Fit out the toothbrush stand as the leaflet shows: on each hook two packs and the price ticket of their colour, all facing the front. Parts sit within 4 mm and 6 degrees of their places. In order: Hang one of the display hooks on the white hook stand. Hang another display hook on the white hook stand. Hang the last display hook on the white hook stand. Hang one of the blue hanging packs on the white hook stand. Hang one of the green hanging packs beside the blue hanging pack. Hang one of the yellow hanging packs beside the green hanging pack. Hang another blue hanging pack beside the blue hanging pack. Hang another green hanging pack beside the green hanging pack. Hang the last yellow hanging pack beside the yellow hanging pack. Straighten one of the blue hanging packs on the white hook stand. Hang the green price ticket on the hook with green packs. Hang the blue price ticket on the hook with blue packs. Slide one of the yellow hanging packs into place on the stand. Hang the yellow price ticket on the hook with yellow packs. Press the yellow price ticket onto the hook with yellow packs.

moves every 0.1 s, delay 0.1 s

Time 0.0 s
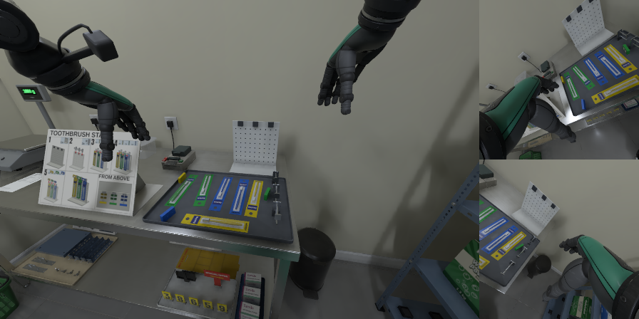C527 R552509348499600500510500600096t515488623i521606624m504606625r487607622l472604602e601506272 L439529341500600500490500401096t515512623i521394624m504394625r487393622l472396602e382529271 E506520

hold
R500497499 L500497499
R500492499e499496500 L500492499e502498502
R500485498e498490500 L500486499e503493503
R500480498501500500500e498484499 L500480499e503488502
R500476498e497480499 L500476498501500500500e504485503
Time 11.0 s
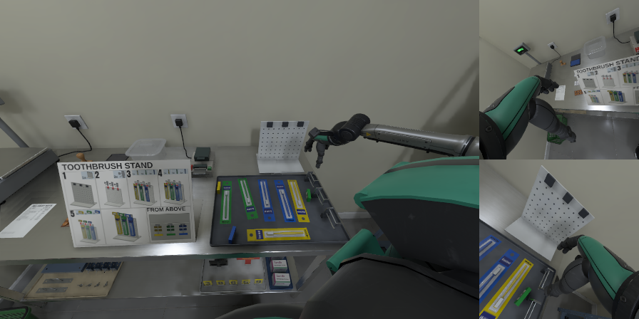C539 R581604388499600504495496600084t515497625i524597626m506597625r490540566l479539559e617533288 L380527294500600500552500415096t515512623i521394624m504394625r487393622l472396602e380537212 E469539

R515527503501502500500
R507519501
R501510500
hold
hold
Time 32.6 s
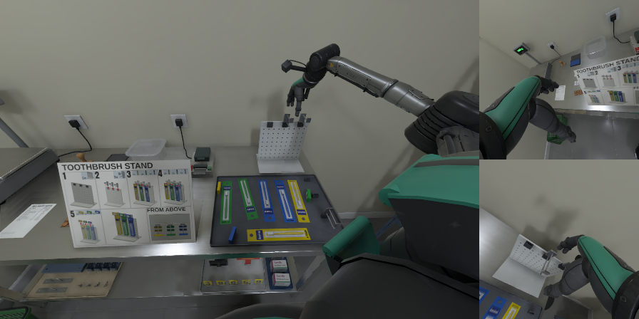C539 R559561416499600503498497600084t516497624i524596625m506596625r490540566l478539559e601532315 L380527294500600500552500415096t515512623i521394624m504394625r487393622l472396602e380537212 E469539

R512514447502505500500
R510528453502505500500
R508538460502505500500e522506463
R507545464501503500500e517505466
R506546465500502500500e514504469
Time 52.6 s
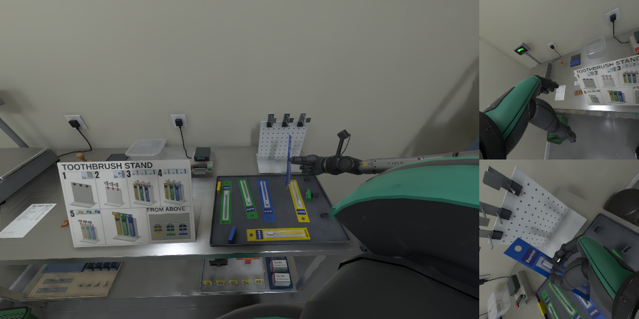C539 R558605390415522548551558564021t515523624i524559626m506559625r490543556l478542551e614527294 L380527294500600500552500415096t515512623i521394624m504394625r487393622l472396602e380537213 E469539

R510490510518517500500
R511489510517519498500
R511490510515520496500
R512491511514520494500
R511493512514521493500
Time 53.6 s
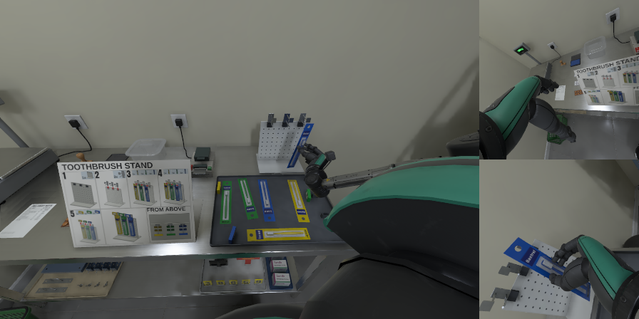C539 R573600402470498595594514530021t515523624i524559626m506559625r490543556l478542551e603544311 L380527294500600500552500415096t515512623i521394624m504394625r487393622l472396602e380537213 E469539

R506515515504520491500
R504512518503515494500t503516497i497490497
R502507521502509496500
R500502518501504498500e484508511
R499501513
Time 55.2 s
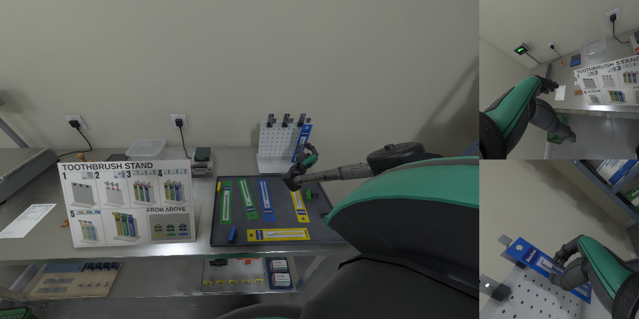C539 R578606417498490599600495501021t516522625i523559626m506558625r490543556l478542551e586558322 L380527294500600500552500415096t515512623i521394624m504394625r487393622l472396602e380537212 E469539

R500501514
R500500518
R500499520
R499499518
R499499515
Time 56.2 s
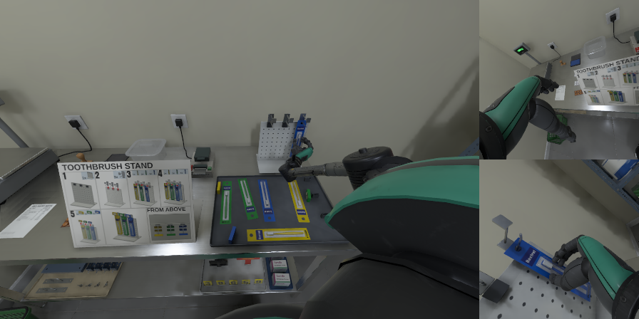C539 R578608430499490599600495501021t515522625i524558626m507559625r490543556l478542551e577563326 L380527294500600500552500415096t515512623i521394624m504394625r487393622l472396602e380537212 E469539

hold
R500500500
hold
hold
hold
R500501500
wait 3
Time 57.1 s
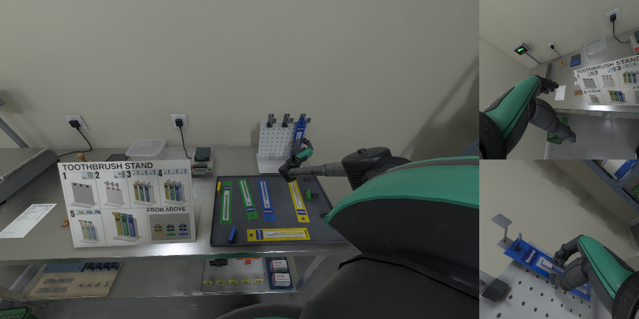C539 R578608430499490599600495501021t515522625i524558626m507559625r490543556l478542551e577563326 L380527294500600500552500415096t515512623i521394624m504394625r487393622l472396602e380537213 E469539

Rt501508499i499495499m500497499
Rt499500500i500499500m500499500
Rt500499500i500501500m500501500
Rt500499500i500502500m500502500
Rt500499500i500502500m500503500
Rt500498500i500503500m500503500
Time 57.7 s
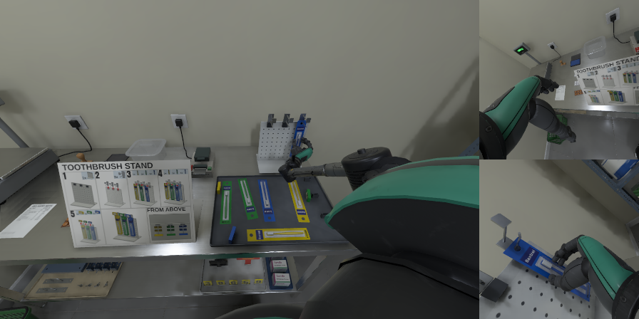C539 R578608430499490599600495501026t515520625i524561626m507561625r490543556l478542551e577563326 L380527294500600500552500415096t515512623i521394624m504394625r487393622l472396602e380537213 E469539

Rt500494499i500511499m500511499r500500503l500499503
Rt500497500m500510500r500499503
Rt500501499r500498507l501498506
Rt500505500r500499504l500499504
R500500499r500499503l500500503
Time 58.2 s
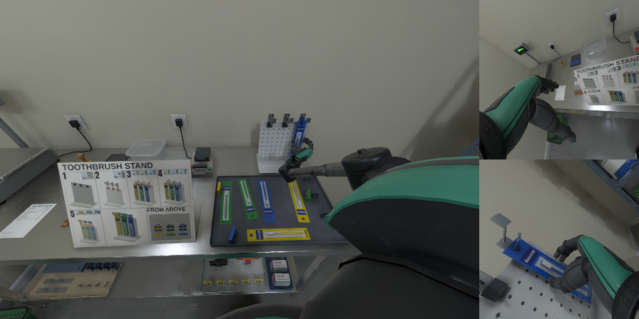C539 R578608430499490599600495501038t515519624i524572625m507572625r490541562l478540556e577563326 L380527294500600500552500415096t515512623i521394624m504394625r487393622l472396602e380537213 E469539

R500500496r500500502l500500502
R501499489
R501499481r500500502
R501500472r500500502l501500501
R501500463
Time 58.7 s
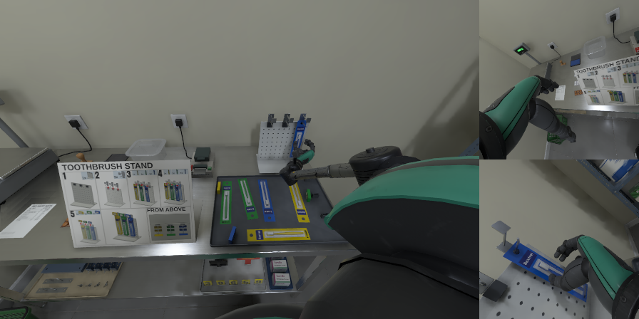C539 R578608422499490600600495500036t515521624i524572625m507572625r490541564l478540558e583561324 L380527294500600500552500415096t515512623i521394624m504394625r487393622l472396602e380537212 E469539

R500499459500498501500r500500502
R496497461499495503500l500499501
R489495469497489506500
R482491481495484509500
R477489490493480511500
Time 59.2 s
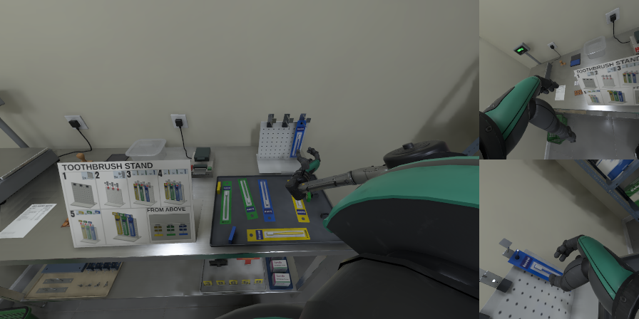C539 R573606405486495599599503515036t515521624i524572625m507572625r490540566l479539560e596552317 L380527294500600500552500415096t515512623i521394624m504394625r487393622l472396602e380537213 E469539

R474488494493478513500
R473489495493477514500
R472489494493477514500
R471489493492477514500
R471488492491478513500
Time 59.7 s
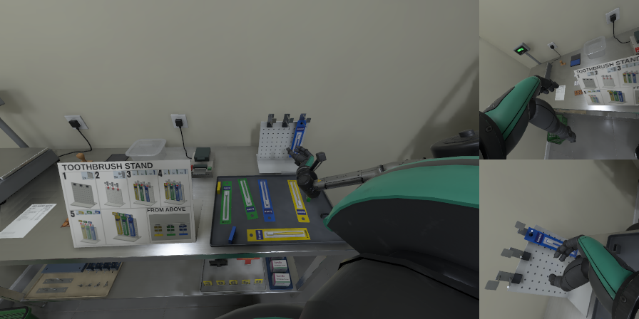C539 R557601401449499586582530549036t515521624i524572625m507572625r490540566l479539560e606540309 L380527294500600500552500415096t515512623i521394624m504394625r487393622l472396602e380537213 E469539

R470488492489478512500
R468488492488478510500
R467488490487478509500
R468488489487478509500
R468489489488478509500
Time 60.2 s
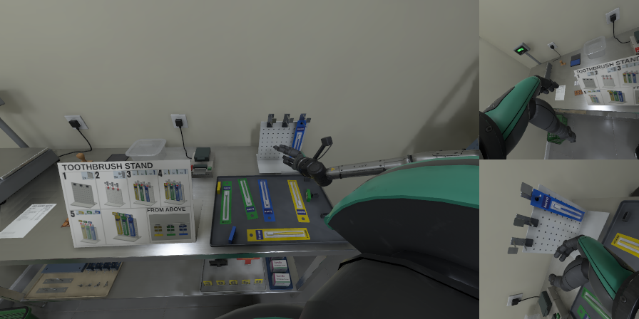C539 R540595395420502561551556565036t515521624i524572625m507572625r490540566l479539560e611532302 L380527294500600500552500415096t515512623i521394624m504394625r487393622l472396602e380537213 E469539

R469490489488478509500e504499494
R469491488487478507500e503503496
R470493487486478503500e501505499
R472496487485478500500e499508503 Le501500501
R474498488486477497500e495509508
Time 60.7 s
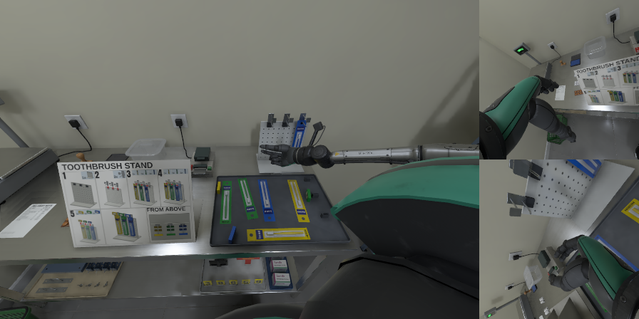C539 R523591387403504525519575563036t515521624i524572625m507572625r490540566l479539560e611533301 L380527294500600500552500415096t515512623i521394624m504394625r487393622l472396602e380537213 E469539

R477501489487478495500
R481506490487480492500
R485509491488482488500t500501500
R488514492490485483500
R491517494491488479500
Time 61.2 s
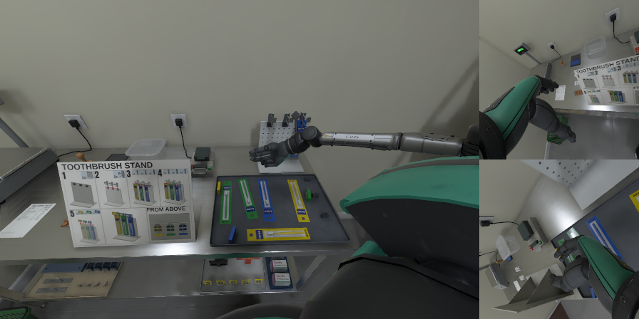C539 R513596380405526486517586549035t515522624i524572625m507572625r490540566l479539560e606537309 L380527294500600500552500415096t515512623i521394624m504394625r487393622l472396602e380537213 E469539

R493520495492490477500
R495521496494494476500
R495521496496498475500e481502520
R495520496498501475500e480498520
R495518496499503474500e477500520
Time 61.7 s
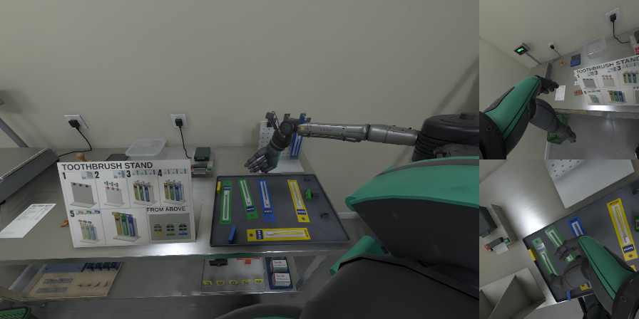C539 R511608378423559477546578543035t516522624i524572625m507572625r490540566l479539560e596539320 L380527294500600500552500415096t515512623i521394624m504394625r487393622l472396602e380537213 E469539

R495518495500505474500e475503520
R495518494500506474500
R495517493501507475500
R495515492502508476500
R496514492504509477500
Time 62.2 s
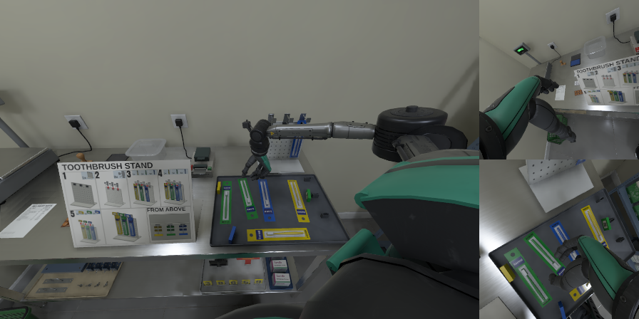C539 R511618375455588485580548535035t516522624i524572625m507572625r490540566l479539560e581540330 L380527294500600500552500415096t515512623i521394624m504394625r487393622l472396602e380537213 E469539

R496513491506510477500
R496513491506510477500
R497513491506510477500
R497515493505508480500
R497519495504506485500
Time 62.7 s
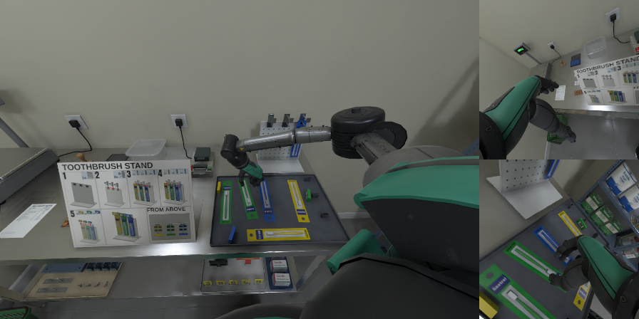C539 R510625372492600499597508523035t516522624i524572625m507572625r490540566l479539560e561544337 L380527294500600500552500415096t515512623i521394624m504394625r487393622l472396602e380537213 E469539

R499520496502504491500
R500516497
R501510499
R501505500
hold
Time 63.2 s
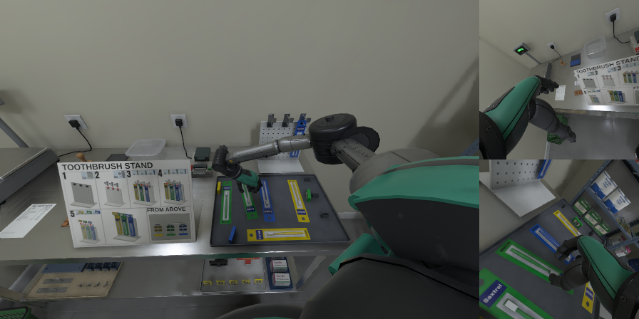C539 R510633371500600501598500519035t516522624i524572625m507572625r490540566l479539560e555548337 L380527294500600500552500415096t515512623i521394624m504394625r487393622l472396602e380537213 E469539

hold
hold
R500504500
R500511500
R500519499
R500522499
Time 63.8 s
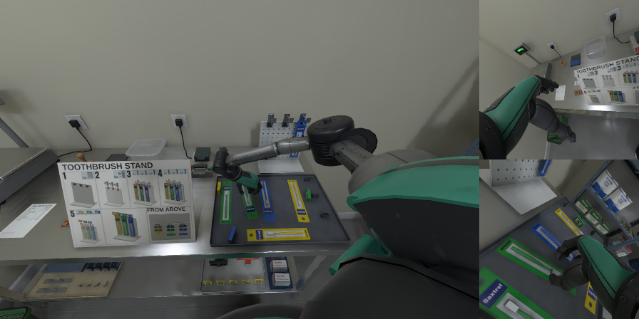C539 R510637371500600501598500519035t516522624i524572625m507572625r490540566l479539560e554550337 L380527294500600500552500415096t515512623i521394624m504394625r487393622l472396602e380537213 E469539

R499518500
R499512500
R500506500
hold
hold
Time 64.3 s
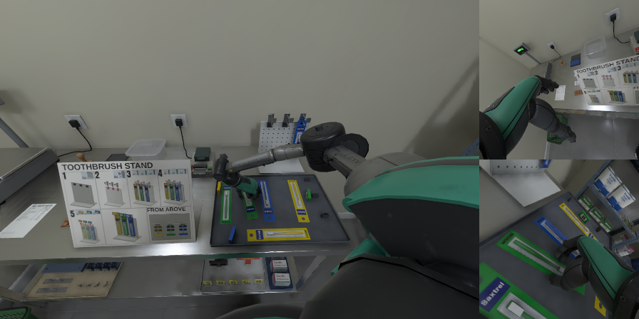C539 R510643371500600501598500519035t516522624i524572625m507572625r490540566l479539560e552553336 L380527294500600500552500415096t515512623i521394624m504394625r487393622l472396602e380537213 E469539

hold
Rt499505500i500495500m499495500
hold
Rt500505500m500495500
Rt500505500i499495500m500495500
Rt500505500m500495500
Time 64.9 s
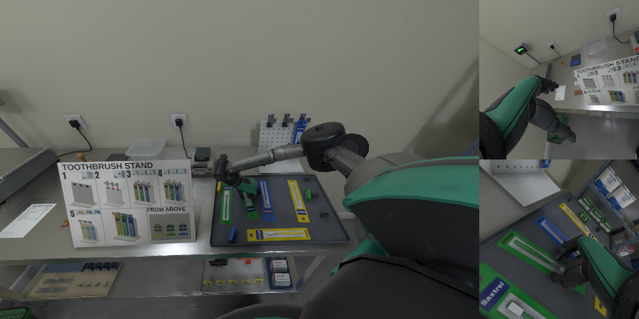C539 R510643371500600501598500519024t515527625i524567625m506566626r490540566l479539560e552553336 L380527294500600500552500415096t515512623i521394624m504394625r487393622l472396602e380537213 E469539

Rt500499500i500495500m500499500
Rt501505498i500499499m500498498r500500499
Rt501511497i499497499m500496498r500500497l501501498
Rt502517495i499496498m500494497
Rt501515496i499494498r500500497l501500497
R500498500i499493498m500493497r500500497l500500497
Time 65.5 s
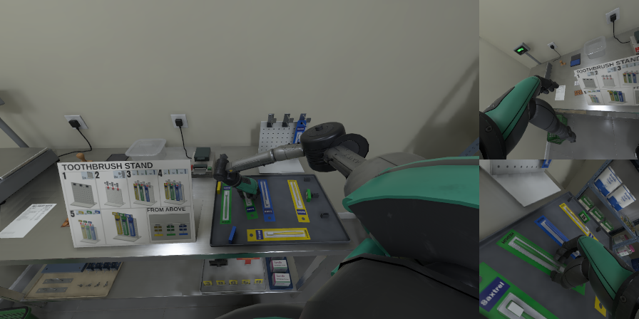C539 R510643371500600501598500519021t515529624i524566625m507565625r491540563l479539557e552553336 L380527294500600500552500415096t515512623i521394624m504394625r487393622l472396602e380537213 E469539

R500495500m499493498
R501488500r499500497l500500498
R501479500r499500497l500501498e505487503
R503473501499502503500
R506472502497506508500r500501497l500501498
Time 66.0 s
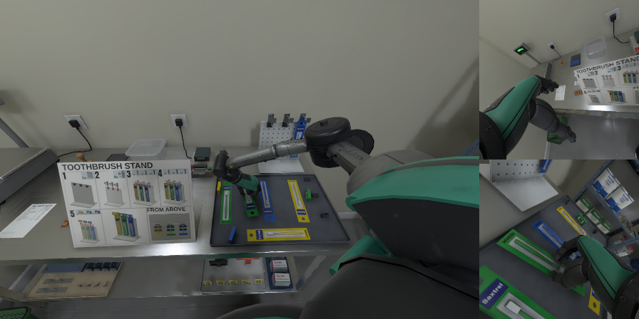C539 R511634371496600500598503517021t515529624i523565625m506565625r490540559l478540554e555549337 L380527294500600500552500415096t515512623i521394624m504394625r487393622l472396602e380537213 E469539

R511476504494509513500
R514481506493512518500l500501498
R516484506492513521500
R517485506492514522500r500501499
R517485506493514521500
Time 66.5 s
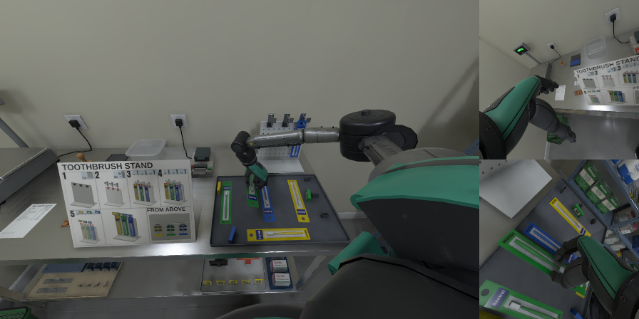C539 R516625373465594493594534495021t515529624i523565625m506565625r490541557l478541552e574544333 L380527294500600500552500415096t515512623i521394624m504394625r487393622l472396602e380537213 E469539

R517485506494515521500
R516486506494516521500t500513497r500501499
R516487506493516520500
R517488507494516520500
R517490507494516521500
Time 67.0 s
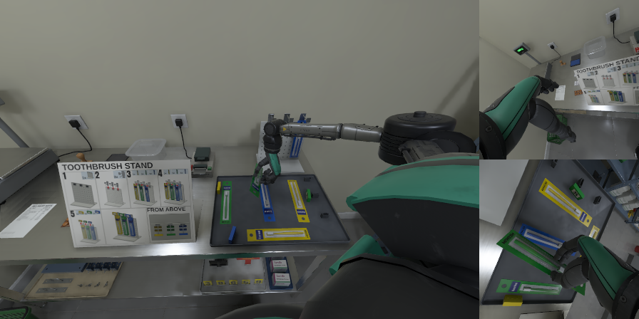C539 R524617377432574499569563466021t515529624i523565625m506565625r490543556l478541551e590541324 L380527294500600500552500415096t515512623i521394624m504394625r487393622l472396602e380537213 E469539

R516491507495517521500
R515492506495517520500
R515494506495517519500
R514496507495517519500
R514496508495518519500
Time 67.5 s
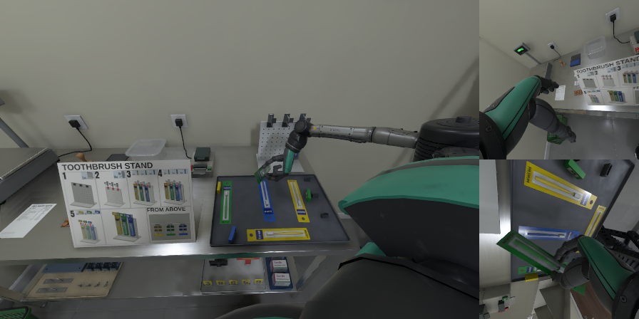C539 R531612381413545518529577444021t515529624i523565625m506565625r490543556l478541551e600540316 L380527294500600500552500415096t515512623i521394624m504394625r487393622l472396602e380537213 E469539

R513496508495518519500
R513496508495518519500
R512495508495518519500
R513492509495519519500
R512490510495519519500
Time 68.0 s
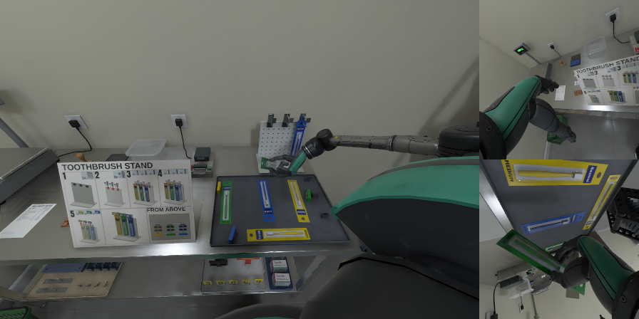C539 R537608387413517545481573435021t515529624i523565625m506565625r490543556l478541551e604539311 L380527294500600500552500415096t515512623i521394624m504394625r487393622l472396602e380537213 E469539

R512489510495519519500
R512488511495519519500
R512487511495519518500
R512487511495519517500
R512488511495519517500
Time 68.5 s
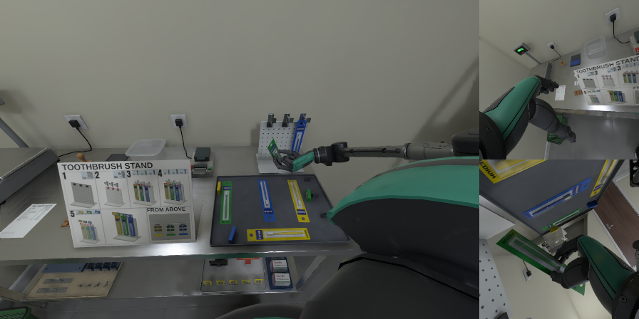C539 R545601394431497573438554443021t515529624i523565625m506565625r490543556l478541551e607538307 L380527294500600500552500415096t515512623i521394624m504394625r487393622l472396602e380537213 E469539

R511490511495520518500
R511494511495520518500
R511498511495520517500
R511504511494520516500
R510508510494520515500
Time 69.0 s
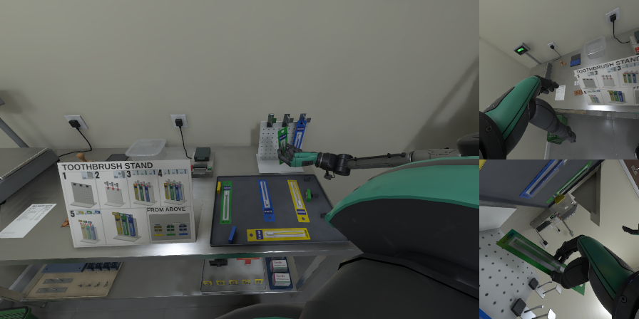C539 R552599401464489593409525468021t515529624i523565625m506565625r490543556l478541551e608538306 L380527294500600500552500415096t515512623i521394624m504394625r487393622l472396602e380537213 E469539

R510512510494520514500
R508515510494520514500t500514496i500494499
R507514513495517511500
R504510517497511508500
R502505519498506504500
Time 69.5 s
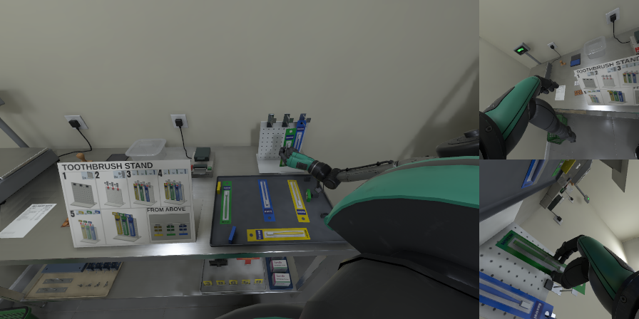C539 R557606408496493600400502496021t514529624i524565625m506565625r490543556l478541551e604543310 L380527294500600500552500415096t515512623i521394624m504394625r487393622l472396602e380537213 E469539

R500502516
R500500510
hold
hold
R500499500
R500499500
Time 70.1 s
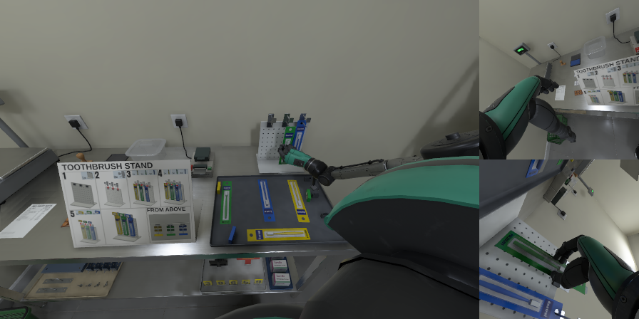C539 R558606413498494600400501498021t514529624i524565625m506565625r490543556l478541551e603545312 L380527294500600500552500415096t515512623i521394624m504394625r487393622l472396602e380537213 E469539

R500499501500500501500
R500499504499499501500
R500499507498499501500
R501499510498499501500
R500499512499499501500
R499500514
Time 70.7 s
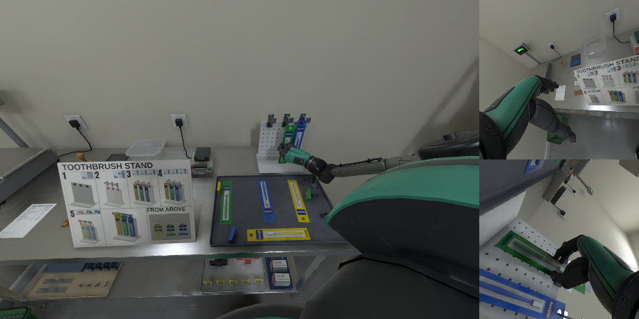C539 R558606416496497600400499496021t514529624i524565625m506565625r490543556l478541551e601546314 L380527294500600500552500415096t515512623i521394624m504394625r487393622l472396602e380537213 E469539

R499501516
R500500519
R500499520
R499500519
R499501515
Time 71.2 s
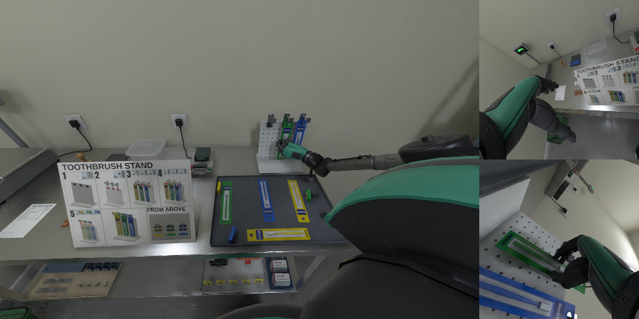C539 R558606426496496600400499496021t514529624i524565625m506565625r490543556l478541551e595550318 L380527294500600500552500415096t515512623i521394624m504394625r487393622l472396602e380537213 E469539

R500502510
R500502505
R500503501
hold
R500501500t502514496i499494498
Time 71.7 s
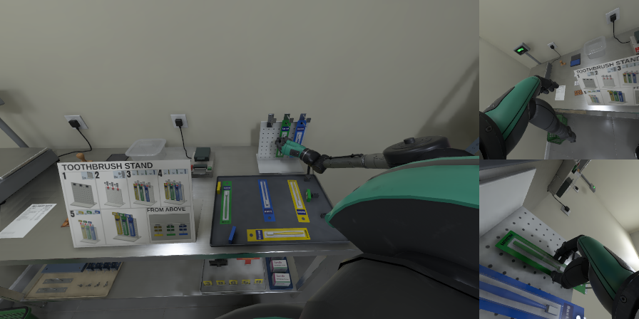C539 R557607430496496600400499496021t514529624i524565625m506565625r490543556l478541551e593552320 L380527294500600500552500415096t515512623i521394624m504394625r487393622l472396602e380537213 E469539

R500501500
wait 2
Rt501507498i499497499m500497499
Rt501500500i500500501m500499500
Rt500499500i500501500m500501500
Rt500499500i500502500m500502500
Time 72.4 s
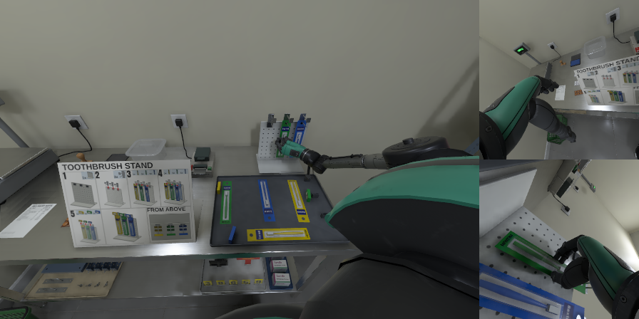C539 R557607430496496600400499496023t513527624i523566626m506566626r490543556l478541551e593552320 L380527294500600500552500415096t515512623i521394624m504394625r487393622l472396602e380537213 E469539

Rt500498500i500502500m500502500
Rt500498500i500503500m500503500
Rt501495500i500505500m500504500r500500503l500499501
Ri500504500r500499504l501498505
Rr500498507l500499504
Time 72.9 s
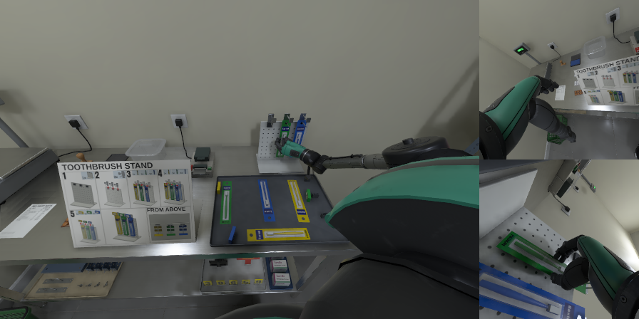C539 R557608430496497600400499496032t514524624i524570625m506570626r490542557l478541552e593553320 L380527294500600500552500415096t515512623i521394624m504394625r487393622l472396602e380537213 E469539

Rt501499500l500499503
R500500498r500500504l500500502
R500500495r500500502
R501499489r500500502l501500502
R501499482
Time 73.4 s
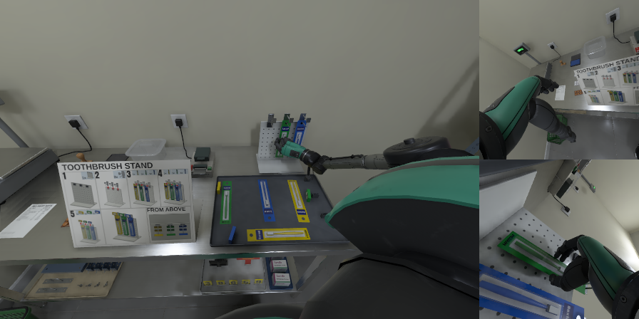C539 R557608428496496600400499496035t515522624i524572626m506571626r490541564l478540557e594551319 L380527294500600500552500415096t515512623i521394624m504394625r487393622l472396602e380537213 E469539

R501500472r500500502l500500502
R501499462
R504497457498499500500
R508495458495499500500
R515492463489499499500
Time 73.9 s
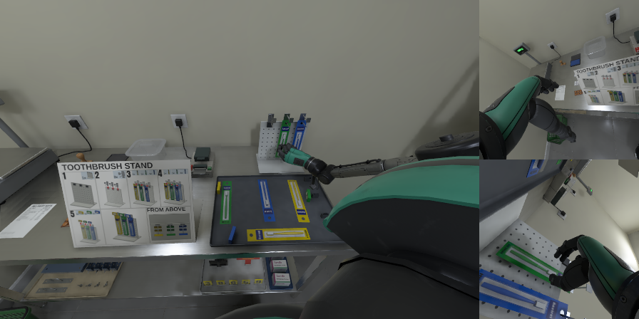C539 R559607410496499600400499496035t515522624i524572626m506571626r490541566l478540559e605542309 L380527294500600500552500415096t515512623i521394624m504394625r487393622l472396602e380537213 E469539

R521489471483498498500
R524489477478498498500
R524495479476498498500
R522502479475499498500l501499501
R518508479475500498500
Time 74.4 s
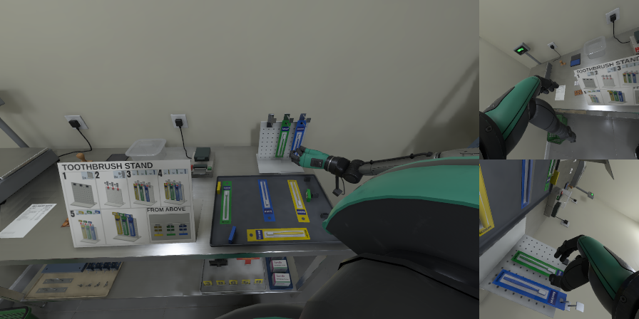C539 R569605396494533594400500493035t515522624i524572626m506571626r490541566l478540559e613526297 L380527294500600500552500415096t515512623i521394624m504394625r487393622l472396602e380537213 E469539

R514512479475501498500
R510514479475502499500
R507514479474502500500
R504513480475503501500
R501512480475503501500
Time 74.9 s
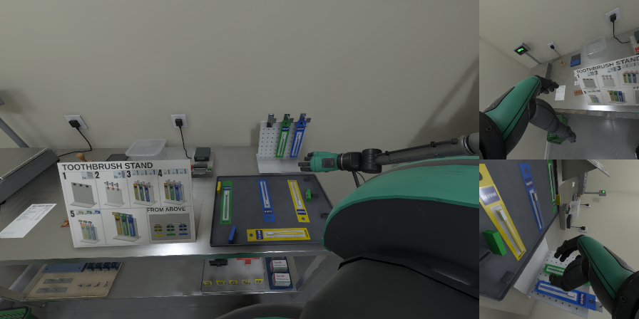C539 R575613384497571570400500495035t515522624i524572626m506571626r490541566l479539560e610515298 L380527294500600500552500415096t515512623i521394624m504394625r487393622l472396602e380537213 E469539

R497512481475503501500
R494513481474503501500
R490514480474503500500
R487515480474502500500
R485515480475501500500
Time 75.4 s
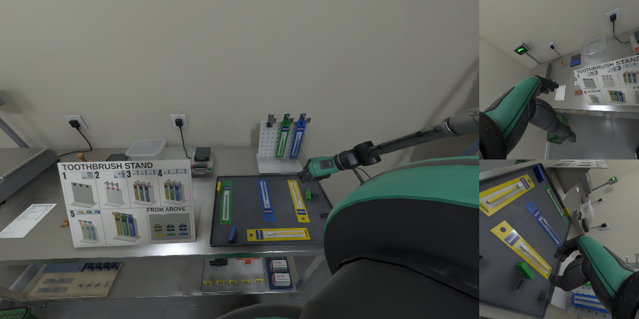C539 R572621372499595532400499501035t515522624i524572626m506571626r490541566l479539560e602512308 L380527294500600500552500415096t515512623i521394624m504394625r487393622l472396602e380537213 E469539

R486516483478501499500
R489519487483501499500
R493519492489500500500
R498516496495500500500
R500510499
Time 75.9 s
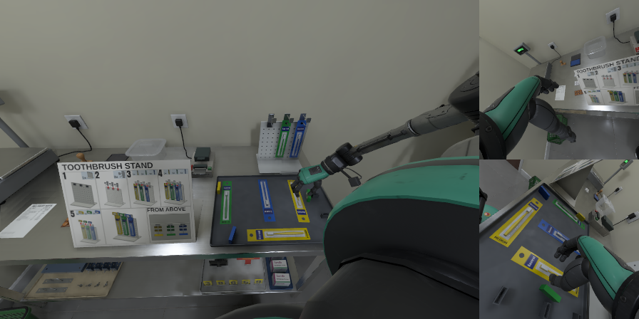C539 R566631364500600501400500501035t515522624i524572626m506571626r490541566l479539560e598519315 L380527294500600500552500415096t515512623i521394624m504394625r487393622l472396602e380537213 E469539

hold
hold
hold
hold
R499505501
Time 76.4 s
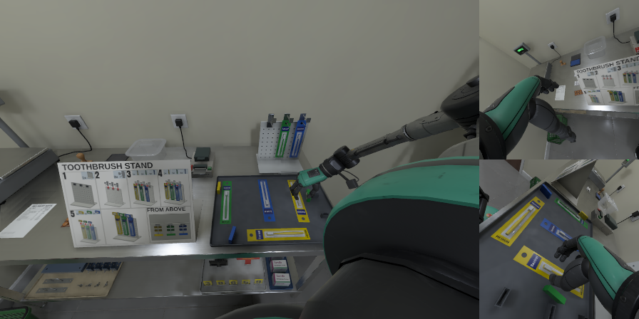C539 R566633364500600501400500502035t515522624i524572626m506571626r490541566l479539560e599520316 L380527294500600500552500415096t515512623i521394624m504394625r487393622l472396602e380537213 E469539

R498510502
R499518501499500500500
R499521501499500501500
R500519501
R501512501500500500500
